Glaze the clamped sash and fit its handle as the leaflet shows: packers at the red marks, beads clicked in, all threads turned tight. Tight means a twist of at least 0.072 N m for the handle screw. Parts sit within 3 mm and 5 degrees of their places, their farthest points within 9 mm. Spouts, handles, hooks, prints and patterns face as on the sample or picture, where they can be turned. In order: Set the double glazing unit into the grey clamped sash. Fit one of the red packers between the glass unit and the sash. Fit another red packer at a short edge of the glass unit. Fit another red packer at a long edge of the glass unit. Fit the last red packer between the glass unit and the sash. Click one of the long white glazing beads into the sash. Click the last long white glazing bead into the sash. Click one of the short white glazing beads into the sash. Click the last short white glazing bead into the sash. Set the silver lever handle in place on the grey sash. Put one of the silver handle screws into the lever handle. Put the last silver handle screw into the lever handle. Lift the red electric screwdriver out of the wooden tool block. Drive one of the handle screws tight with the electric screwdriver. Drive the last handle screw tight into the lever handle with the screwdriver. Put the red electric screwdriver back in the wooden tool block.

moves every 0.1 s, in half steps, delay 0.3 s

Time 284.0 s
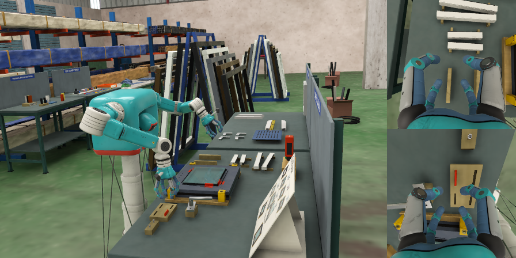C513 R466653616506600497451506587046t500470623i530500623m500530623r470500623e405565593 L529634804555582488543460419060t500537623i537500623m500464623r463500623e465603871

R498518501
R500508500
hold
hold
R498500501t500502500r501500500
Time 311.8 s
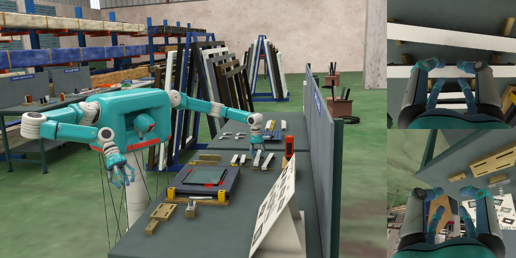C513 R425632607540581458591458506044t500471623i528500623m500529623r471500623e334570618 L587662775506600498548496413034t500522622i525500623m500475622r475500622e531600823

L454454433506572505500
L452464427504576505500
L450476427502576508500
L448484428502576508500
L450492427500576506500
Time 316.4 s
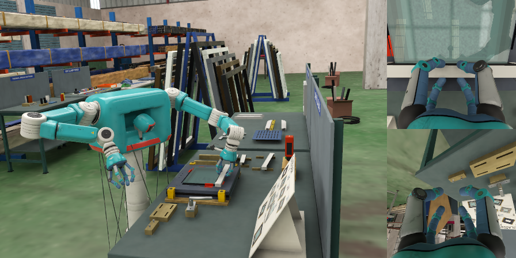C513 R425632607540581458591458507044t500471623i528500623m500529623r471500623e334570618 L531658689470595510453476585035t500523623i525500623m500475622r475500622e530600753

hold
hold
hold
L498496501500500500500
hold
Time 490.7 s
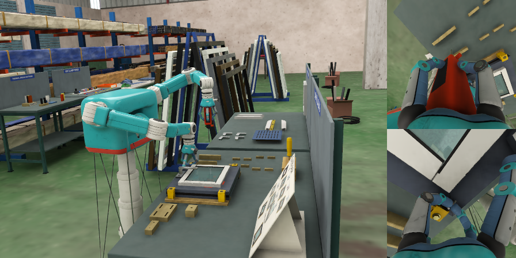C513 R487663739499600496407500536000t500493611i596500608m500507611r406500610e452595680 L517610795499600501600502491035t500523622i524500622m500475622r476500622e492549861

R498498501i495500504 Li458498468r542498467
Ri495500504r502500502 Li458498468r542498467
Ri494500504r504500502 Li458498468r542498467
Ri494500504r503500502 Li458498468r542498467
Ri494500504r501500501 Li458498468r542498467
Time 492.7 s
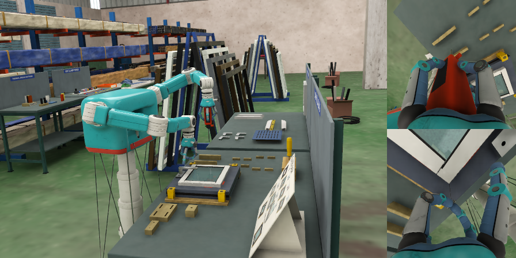C513 R487653739499600496407500536000t500494611i585500617m500506610r411500614e454590679 L517610795499600501600502491035t500523622i524500622m500475622r476500622e492549861

Li458498467r542498467
Li458498467r542498467
Li458498468r542498467
Li458498468r542498467
R498496501 Li458498468r542498467
R497494497498506499500 Li458498467r542498467
R496490493495514497500 Li458498467r542498467
R495482489494526494500 Li458498468r542498467
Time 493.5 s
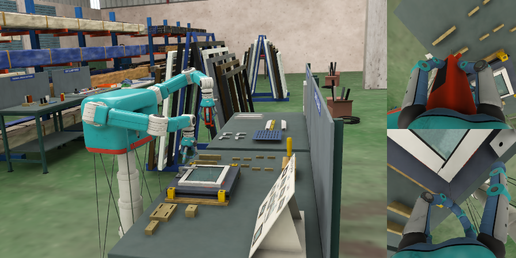C513 R487652739499600496407500536000t500494611i586500617m500506610r413500616e454589678 L517610795499600501600502491035t500523622i524500622m500475622r476500622e492549861

R492478486491538490500 Li458498468r542498467
R490476480490548486500 Li458498468r542498467
R489476476489556485500 Li458498467r542498467
R489480476488558483500 Li458498467r542498467
R489486476490558480500 Li458498468r542498467
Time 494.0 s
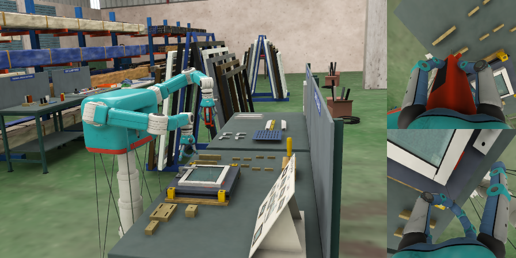C513 R486649736503600491417507556000t500494611i586500617m500506610r413500616e454588677 L517610795498600501600502491035t500523622i524500622m500475622r476500622e492549861

R489492476492558480500t500502498 Li458498468r542498467
R486496475492558480500t500503498i499500500m500497499r498500498 Li458498468r542498467
R489498476493556477500i499500501m500496498r498500499 Li458498467r542498467
R491498476494556475500i497500501r499500499 Li458498467r542498467
R495498476494556473500t500504497i496500502m500495497r499500499e501488496 Li458498468r542498467
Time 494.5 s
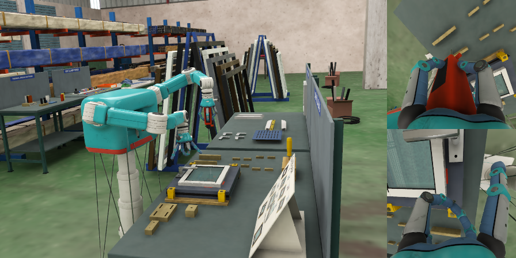C513 R484645729511597479460524588000t500494611i586500617m500506610r413500616e454586674 L517610795498600501600502491035t500523622i524500622m500475622r476500622e492549861

R499498475496556472500i497500501e504476499 Li458498468r542498467
R505496475497556470500i497500502r503500502e501486498 Li458498468r542498467
R509498476499554469500r504500503e502486499 Li458498467r542498467
R509500476499552469500t500503498m500496498e502482501 Li458498467r542498467
R507500475500552466500t500502498i501500499m500497499r501500500e502486499 Li458498468r542498467
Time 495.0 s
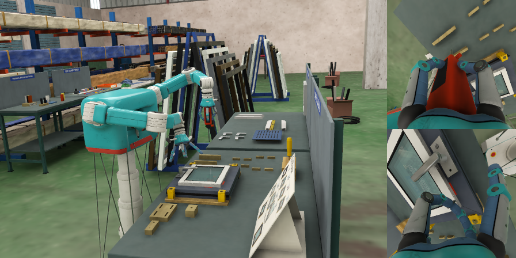C513 R483645722519592466515531594000t500494611i582500619m500506611r412500615e454584672 L517610795499600501600502491035t500523622i524500622m500475622r476500622e492549861

R497500476502552464500i503500498r497500498e502484501 Li458498468r542498467
R482502476502550464500i504500497r496500497e504478505 Li458498468r542498467
R470506478502546464500i504500498r498500499e503476503 Li458498468r542498467
R465510481500540466500i503500498m500498498r497500498e503484510 Li458498468r542498467
R470518484495530470500t500503498m500497498e504490520 Li458498468r542498467
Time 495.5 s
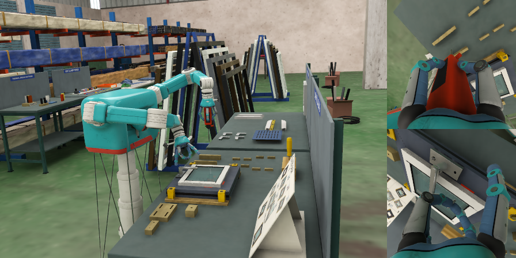C513 R484646715527585455565518574000t500494611i582500619m500506611r414500617e454580672 L517610795498600501600502491035t500523622i524500622m500475622r476500622e492549861

R479524486491520476500t500504497i499500500r497500498e505490532 Li458498468r542498467
R488528489488510483500t500503498i499500501e505494538 Li458498468r542498467
R500528492486504490500e503508537 Li458498468r542498467
R502524493489500493500i501500500e501512525 Li458498468r542498467
R502518493494500495500r499500499e500516513 Li458498468r542498467
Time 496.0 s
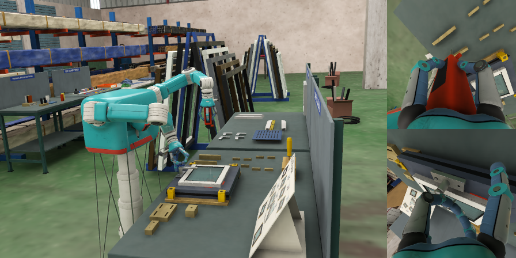C513 R478651710535575443585500552000t500494611i585500617m500506611r410500614e455576676 L517610795498600501600502491035t500523622i524500622m500475622r476500622e492549861

R501510496i501500499 Li458498468r542498467
R499504498 Li458498468r542498467
L498496501i458498468r542498467
Li458498468r542498467
R498498501 Li458498468r542498467
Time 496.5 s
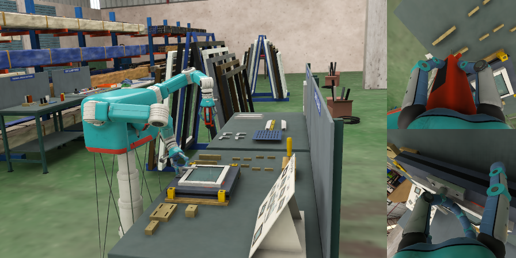C513 R479656708537569438586499551000t500494611i585500617m500506611r411500615e456578682 L517610795499600501600502491035t500523622i524500622m500475622r476500622e492548861

Li458498468r542498467
Li458498468r542498467
Li458498468r542498467
Li458498468r542498467
R499502498 Li458498468r542498467
R501506498 Li458498468r542498467
R501506498 Li458498468r542498467
R499502498 Li458498468r542498467
R498500499 Li458498468r542498467
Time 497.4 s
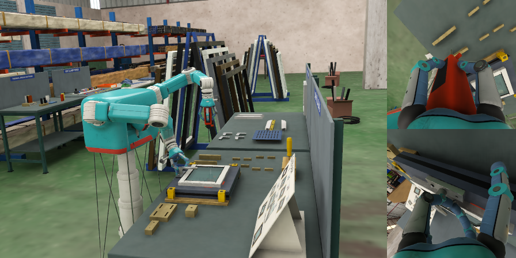C513 R479657708537570439586499551000t500494611i586500616m500506611r412500615e455579682 L517610795499600501600502491035t500523622i524500622m500475622r476500622e492548861

Li458498468r542498467
Li458498468r542498467
R498498501 Li458498468r542498467
Li458498468r542498467
Li458498468r542498467
Li458498468r542498467
Li458498468r542498467
Li458498468r542498467
R498498501 Li458498468r542498467
R498500501 Li458498468r542498467
R498502501 Li458498468r542498467
Li458498468r542498467
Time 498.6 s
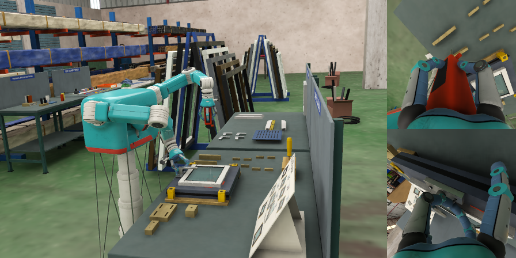C513 R479659708537570439586499551000t500494611i586500616m500506611r412500615e455580681 L517610795499600501600502491035t500523622i524500622m500475622r476500622e492548861

R498500501 Li458498468r542498467
R498500501 Li458498468r542498467
R498500501 Li458498468r542498467
R499500502 Li458498468r542498467
Li458498468r542498467
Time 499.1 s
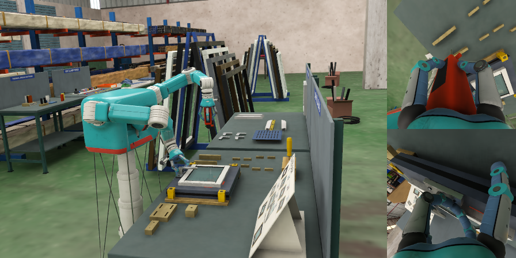C513 R479659708537570439586499551000t500494611i586500616m500506611r412500615e455580682 L517610795499600501600502491035t500523622i524500622m500475622r476500622e492548861

R496500501 Li458498468r542498467
Li458498468r542498467
R497498503 Li458498468r542498467
Li458498468r542498467
Li458498468r542498467
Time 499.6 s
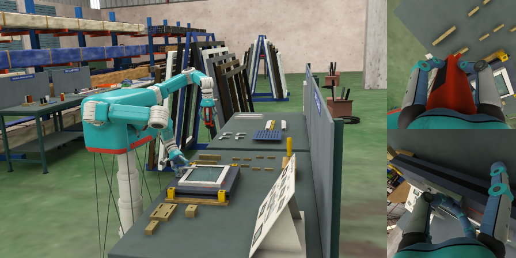C513 R479660708537569439586499551000t500494611i586500616m500506611r411500615e455581682 L517610795499600501600502491035t500523622i524500622m500475622r476500622e492548861

R497498503 Li458498468r542498467
Li458498468r542498467
Li458498468r542498467
Li458498468r542498467
Li458498468r542498467
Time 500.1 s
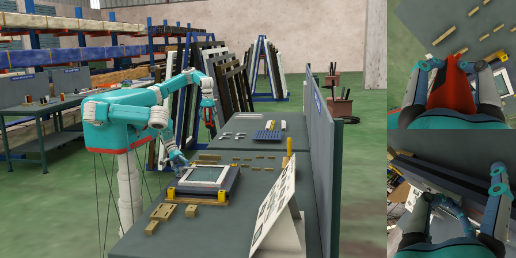C513 R479660708537569439586499551000t500494611i586500616m500506611r411500615e455581682 L517610795499600501600502491035t500523622i524500622m500475622r476500622e492548861

Li458498468r542498467
Rt500502499m500498499 Li458498468r542498467
Rt500501500m500499500r499500500 Li458498468r542498467
Rt500499500m500501500 Li458498468r542498467
Rt500497500m500502500 Li458498468r542498467
Rt500496500m500504500 Li458498468r542498467
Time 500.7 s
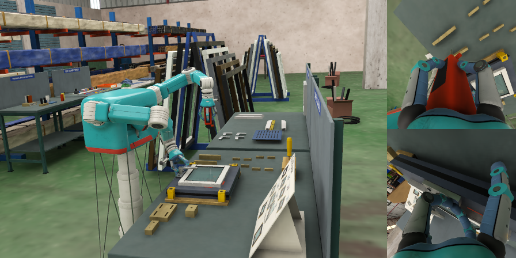C513 R478660708537570439586499551000t500494611i586500616m500506611r411500615e455581682 L517610795499600501600502491035t500523622i524500622m500475622r476500622e492548861

Rt500495500m500506500r502500501 Li458498468r542498467
R498498501t500494500i505500497m500507500r497500498 Li458498468r542498467
Rt500494500i507500495m500507500r494500496 Li458498468r542498467
Ri504500497m500503500r493500495 Li458498468r542498467
Rt500499500i509500493r496500496 Li458498468r542498467
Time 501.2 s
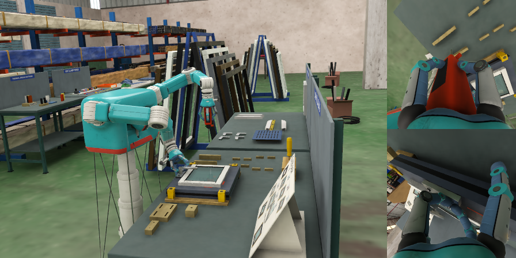C513 R478660709537570439586499551004t500491611i586500616m500509611r411500615e455581682 L517610795499600501600502491035t500523622i524500622m500475622r476500622e492548861

Rt500501500i507500495m500499500r497500497 Li458498468r542498467
Ri509500493 Li458498468r542498467
Ri509500493 Li458498468r542498467
R498498501i509500492 Li458498468r542498467
R499496502i510500491 Li458498468r542498467
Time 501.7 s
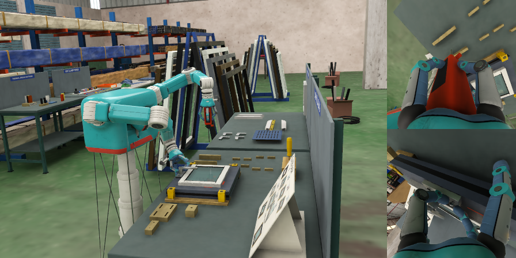C513 R478660709537570439586499551015t500486611i589500614m500514611r406500610e455581682 L517610795499600501600502491035t500523622i524500622m500475622r476500622e492548861

Ri508500492 Li458498468r542498467
R498496501i507500492 Li458498468r542498467
Ri499500500 Li458498468r542498468
Ri497500503 Li458498468r542498468
Ri498500502 Li458498468r542498467
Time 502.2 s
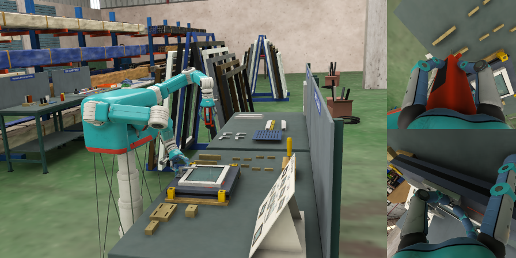C513 R478660709537570439586499551013t500486611i599500606m500513611r404500609e455581682 L517610795498600501600502491035t500523622i524500622m500475622r476500622e492548861

R497496503 Li458498468r542498467
R497492503i501500499 Li458498468r542498467
R494486506 Li458498468r542498468
R492482509i501500499 Li458498468r542498468
R493476511502500501500 Li458498468r542498467
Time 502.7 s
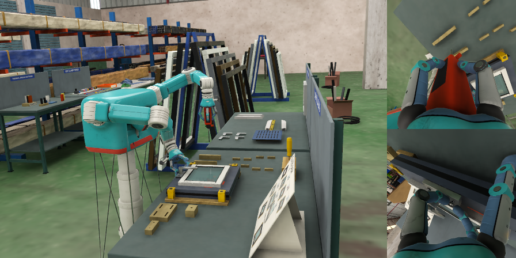C513 R478660709537570439586499551013t500486611i596500608m500513611r404500609e455581683 L517610795499600501600502491035t500523622i524500622m500475622r476500622e492548861

R493470511505500503500 Li458498468r542498467
R496462507510500505500 Li458498468r542498467
R497454503515500508500 Li458498468r542498468
R503448491517500509500 Li458498468r542498468
R513444475517500507500 L498494501i458498468r542498468
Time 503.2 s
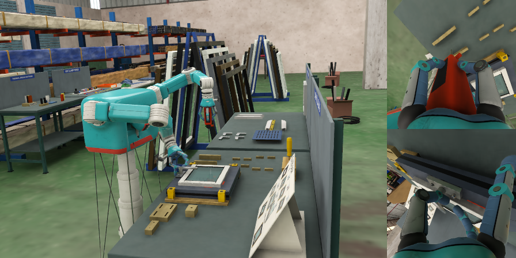C513 R477655711537571439586499551013t500486611i596500609m500513611r404500609e456578682 L517610795499600501600502491035t500523622i524500622m500475622r476500622e492548861

R521440452516500504500e483448424 L498494499i458498468r542498467
R521440431514500498500e473446410 L497494497i458498468r542498467
R509446412511502495500e462452401 L488496483i458498468r542498468
R489454403510502493500e448462392 L481496464i458498468r542498468
R470464400512502490500e435466390 L471492438i458498468r542498468
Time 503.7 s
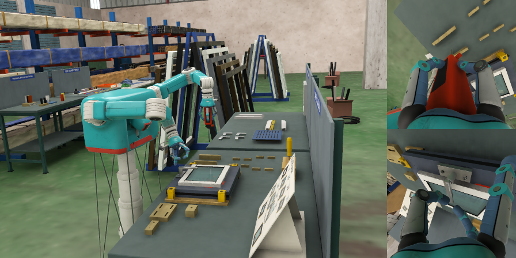C513 R479641706532581451586497551013t500486611i596500609m500513611r404500609e454568668 L517610795498600501600502491035t500523622i524500622m500475622r476500622e492548861

R453478399513502488500e420476388 L460494418i458498468r542498468
R457490394513502488500e406486391 L451494402498500501500i458498468r542498468
R471494390513502488500 L447492393i458498468r542498467
R483498382513504488500 L445492389i458498468r542498468
R490500378514504490500 L447494389i458498468r542498468e532488384
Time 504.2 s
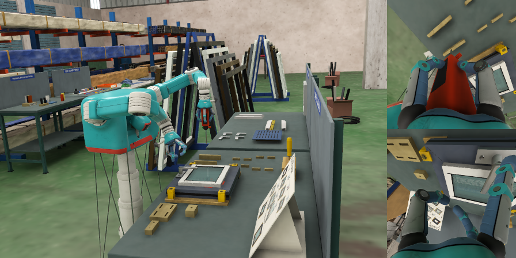C513 R475631682538584460586484549013t500486611i596500609m500513611r404500609e438557639 L512610783499600501600502491035t500523622i524500622m500475622r476500622e498548852

R483502376514502490500 L447494389i458498468r542498468
R472504381514502490500 L445492389i458498468r542498468
R462506396514502490500e376496469 L445492389i458498468r542498468
R460506416512502490500 L446492391i458498468r542498468
R466504443506502494500 L448494390i458498468r542498468
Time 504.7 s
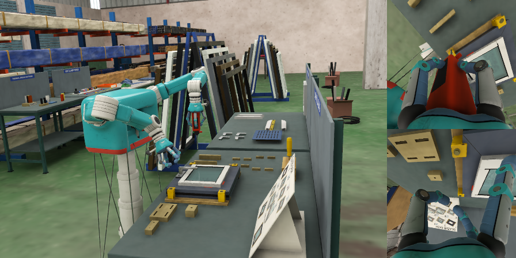C513 R471631651546584470584469544013t500486611i596500609m500513611r404500609e405556615 L499609753498600501600502491035t500523622i524500622m500475622r476500622e508546823

R476502468503500497500 L449494394i458498468r542498468
R487500485501500498500 L454502405i458498468r542498468
R494498494 L462510422i458498468r542498468
L474522447i458498468r542498468
L485530471i458498468r542498468
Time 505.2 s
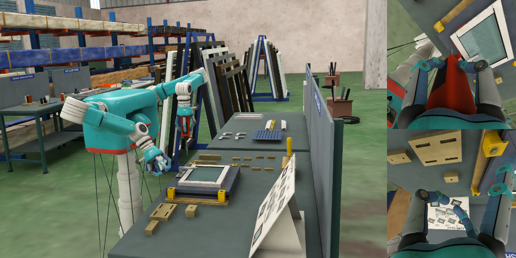C513 R463633631552582477582460540013t500486611i596500609m500513611r404500609e380556610 L485608723498600501600502491035t500523622i524500622m500475622r476500622e506545791

L494534487i458498468r542498468
R499496502502500499500 L497534497i458498468r542498468
L498524501i458498468r542498468
R498496501500500500500 L499512502i458498468r542498468
L499502502i458498468r542498468
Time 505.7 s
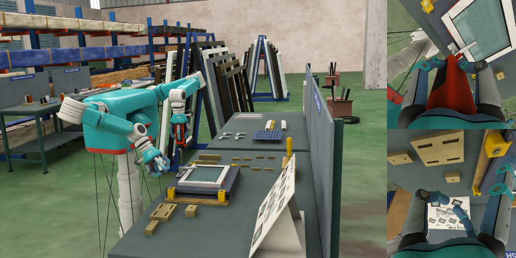C513 R462633631552582477582459540013t500486611i596500609m500513611r404500609e379556610 L479616709498600501600502491035t500523622i524500622m500475622r476500622e501550776

Li458498468r542498468
L498496501i458498468r542498468
Li458498468r542498468
Li458498468r542498468
Li458498468r542498468
Li458498468r542498468
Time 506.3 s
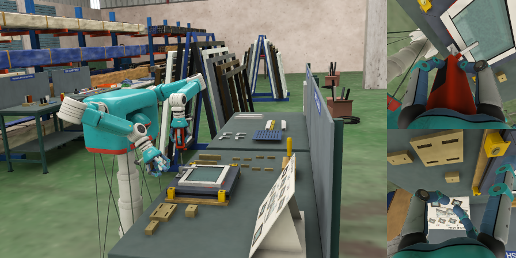C513 R462633631552582478582459540013t500486611i596500609m500513611r404500609e379556610 L479620709498600500600502491035t500523622i524500622m500475622r476500622e502552776

L498500501i458498468r542498468
L500506500i458498468r542498468
L501506502i458498468r542498468
L499504502i458498468r542498468
L498502501i458498468r542498468
L498502501i458498468r542498468
L498502501i458498468r542498468
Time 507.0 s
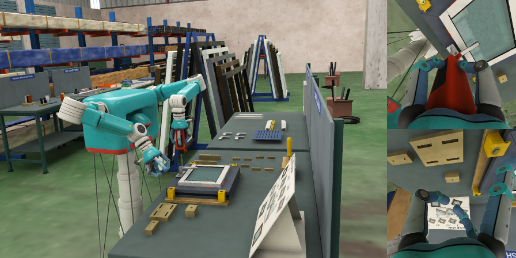C513 R462633631552582478582459540013t500486611i596500609m500513611r404500609e379556610 L479622709498600500600502491035t500523622i524500622m500475622r476500622e502553776

L498502501i458498468r542498468
L498502501i458498468r542498468
L498504501i458498468r542498468
L498506501i458498468r542498467
L499510502i458498468r542498467
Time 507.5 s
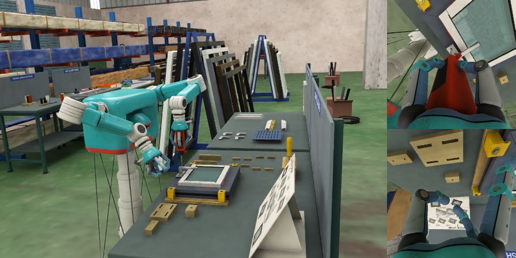C513 R462633631552582478582459540013t500486611i596500609m500513611r404500609e379556610 L479624709498600501600502491035t500523622i524500622m500475622r476500622e502554776

Li458498468r542498468
L499510502501500502500i458498468r542498468
Li458498468r542498468
Li458498468r542498468
Li458498468r542498468
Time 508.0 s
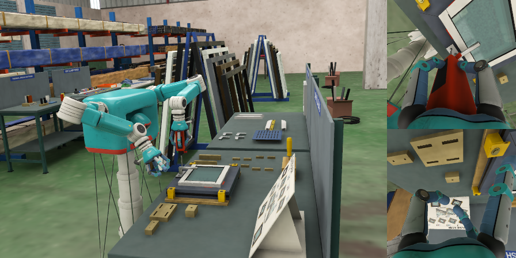C513 R462633631552582478582459540013t500486611i596500609m500513611r404500609e379556610 L479624709499600500600501491035t500523622i524500622m500475622r476500622e502554776

Li458498468r542498468
L499510502i458498468r542498468
Li458498468r542498468
Li458498468r542498468
L498510501i458498468r542498468
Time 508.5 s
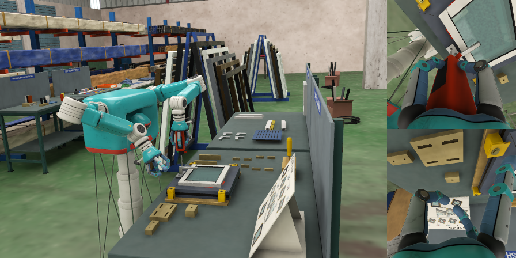C513 R462633631552582478582459540013t500486611i596500609m500513611r404500609e379556610 L479624709498600500600502492035t500523622i524500622m500475622r476500622e502555776

Li458498468r542498468
L499510502i458498468r542498468
Li458498468r542498468
L499510502i458498468r542498468
Li458498468r542498468
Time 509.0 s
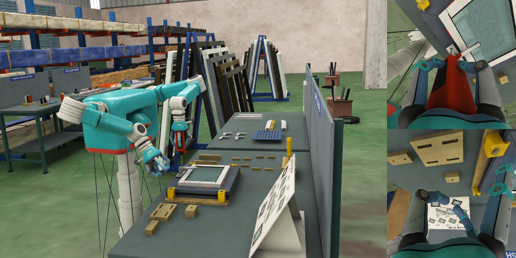C513 R462633631552582478582459540013t500486611i596500609m500513611r404500609e379556610 L479624709498600500600502492035t500523622i524500622m500475622r476500622e502555775

Li458498468r542498468
L499510502i458498468r542498468
Li458498468r542498468
L499510502i458498468r542498468
Li458498468r542498468
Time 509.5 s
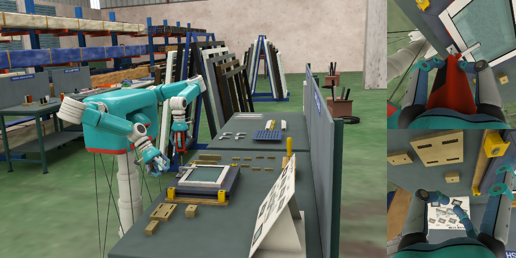C513 R462633631552582478582459540013t500486611i596500609m500513611r404500609e379556610 L479624709498600500600502492035t500523622i524500622m500475622r476500622e502555776

Li458498468r542498468
L498510501i458498468r542498468
Li458498468r542498467
L499510502i458498468r542498467
L499510502i458498468r542498468
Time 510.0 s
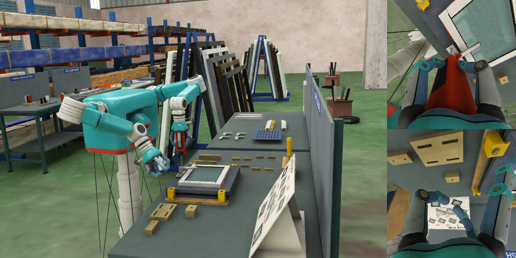C513 R462633631552582478582459540013t500486611i596500609m500513611r404500609e379556610 L479624709498600500600502492035t500523622i524500622m500475622r476500622e502555776

Li458498468r542498468
Li458498468r542498468
Li458498468r542498467
Li458498468r542498467
Li458498468r542498468
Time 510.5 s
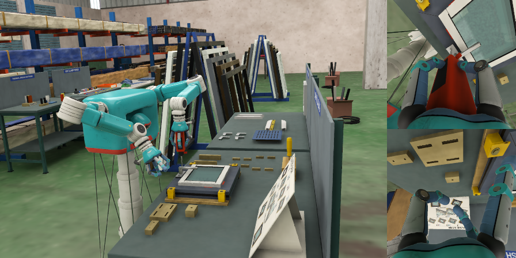C513 R462633631552582478582459540013t500486611i596500609m500513611r404500609e379556610 L479625709498600500600502492035t500523622i524500622m500475622r476500622e502555775

Li458498468r542498468
Li458498468r542498467
Li458498468r542498467
Lt500469480i458498468r542498467
Li458498468r542498467
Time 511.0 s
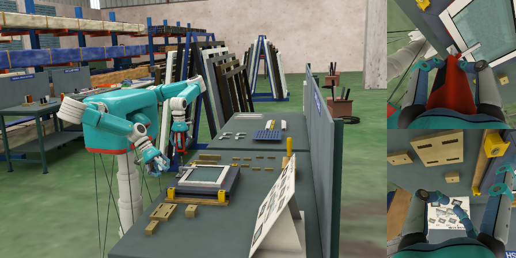C513 R462633631552582478582459540013t500486611i596500609m500513611r404500609e379556610 L479625709498600500600502492035t500523622i524500622m500475622r476500622e502555775

Li458498468r542498467
Li458498468r542498467
Li458498468r542498467
Li458498468r542498467
Li458498468r542498468
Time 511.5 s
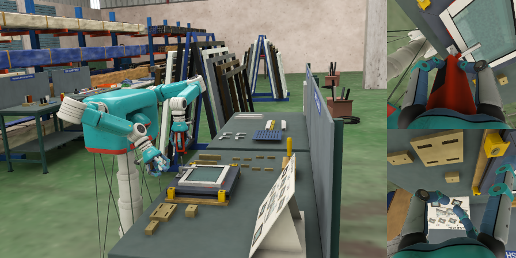C513 R462633631552582478582459540013t500486611i596500609m500513611r404500609e379556610 L479625709498600500600502493035t500523622i524500622m500475622r476500622e502555775

Li458498468r542498468
Li458498468r542498467
Li458498468r542498467
Li458498468r542498467
L499504502i458498468r542498467
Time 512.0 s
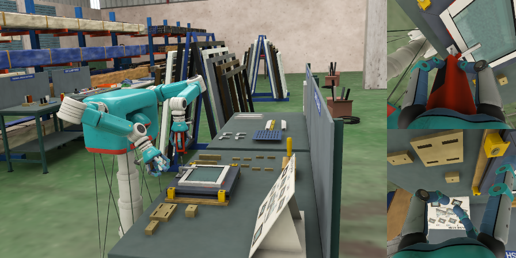C513 R462633631552582478582459540013t500486611i596500609m500513611r404500609e379556610 L479625709498600500600502493035t500523622i524500622m500475622r476500622e502555775

L499498502i458498468r542498467
L499488502i458498468r542498467
L499476502i458498468r542498467
L498458501i458498468m500543465r542498467
L498436501t500468479i458500467m500543467
L497436503
L496438501
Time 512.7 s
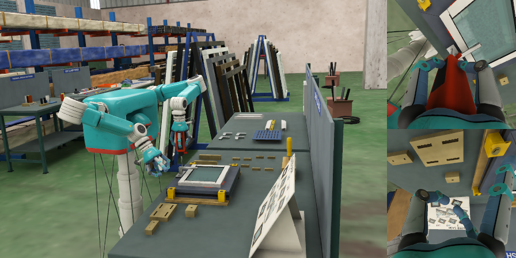C513 R462633630552582478582459540013t500486611i596500609m500513611r404500609e379556610 L479625710498600501600502493035t500523622i524500622m500475622r476500622e502555776

L498450501
L498466501
L498482501
hold
hold
